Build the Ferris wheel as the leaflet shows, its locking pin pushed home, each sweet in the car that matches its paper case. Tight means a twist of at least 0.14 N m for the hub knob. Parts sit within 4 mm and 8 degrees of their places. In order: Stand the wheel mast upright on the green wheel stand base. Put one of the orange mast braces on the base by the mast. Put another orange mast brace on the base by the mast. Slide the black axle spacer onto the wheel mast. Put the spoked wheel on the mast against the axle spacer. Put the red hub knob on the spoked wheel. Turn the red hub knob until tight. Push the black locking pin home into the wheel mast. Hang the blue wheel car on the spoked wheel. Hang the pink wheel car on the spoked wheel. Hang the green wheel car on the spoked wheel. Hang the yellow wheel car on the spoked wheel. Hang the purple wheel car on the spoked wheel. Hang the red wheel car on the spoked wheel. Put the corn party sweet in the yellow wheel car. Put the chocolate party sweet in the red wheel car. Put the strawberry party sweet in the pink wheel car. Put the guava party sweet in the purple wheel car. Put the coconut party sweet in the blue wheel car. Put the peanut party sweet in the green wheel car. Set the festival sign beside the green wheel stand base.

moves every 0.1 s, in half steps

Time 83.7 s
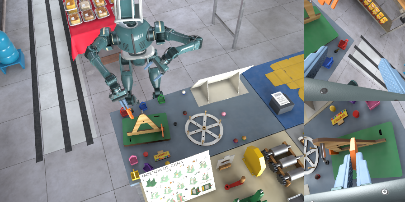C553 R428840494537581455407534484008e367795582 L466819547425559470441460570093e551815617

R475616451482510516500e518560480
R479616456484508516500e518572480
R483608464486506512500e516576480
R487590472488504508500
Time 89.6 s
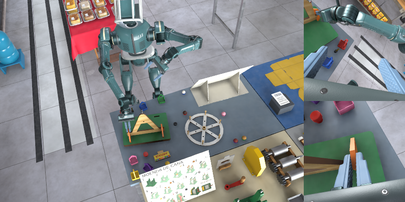C553 R424888479508576435401500488008e384827578 L466819547425559470441460571093e551815617

hold
R500502498
hold
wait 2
R500500500
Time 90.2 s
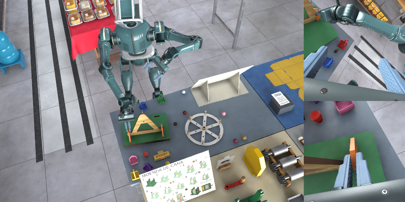C553 R424888479508576435401501488008e384827578 L466819547425559470441460570093e551815617

hold
hold
hold
R500500500500500500510
hold
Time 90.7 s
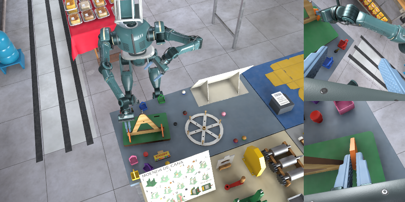C553 R424888479508576435401501488011e384827578 L466819547425559470441460570093e551815617

hold
hold
hold
R500496506
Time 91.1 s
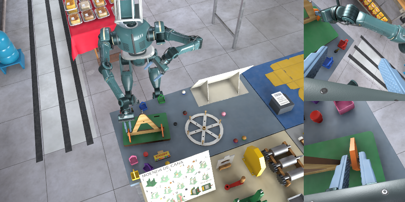C553 R424888479508576435401500488018e384827578 L466819547425559470441460570093e551815617

R498490514e474482497
R497476524e460464497 Le500498500
R497464532e454450499
R497462532e464446501
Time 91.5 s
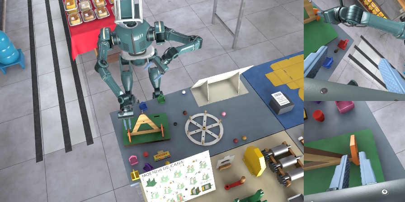C553 R423884483508576435401500488018e377820577 L466819547425559470441460571093e551815617

R499470526e474460503
R498484514
hold
hold
